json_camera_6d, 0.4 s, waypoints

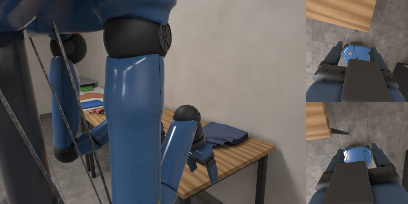R 168 236 719, 31 86 41, 59 17 -79, 80. L 29 195 910, 32 85 41, 59 16 -79, 80. Base. Camera 628, -5 -97 -24
{"right": {"position": [0.168, 0.236, 0.719], "rotation": [0.749, -0.485, 0.451, 0.585, 0.166, -0.794], "gripper": 0.080}, "left": {"position": [0.029, 0.195, 0.910], "rotation": [0.745, -0.493, 0.448, 0.586, 0.163, -0.794], "gripper": 0.080}, "base": [0.000, 0.000, 0.000]}

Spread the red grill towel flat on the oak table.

{"right": {"position": [0.169, 0.237, 0.719], "rotation": [0.750, -0.484, 0.451, 0.585, 0.167, -0.793], "gripper": 0.080}, "left": {"position": [0.030, 0.195, 0.910], "rotation": [0.746, -0.493, 0.449, 0.586, 0.164, -0.794], "gripper": 0.080}, "base": [-0.008, 0.012, -0.024]}
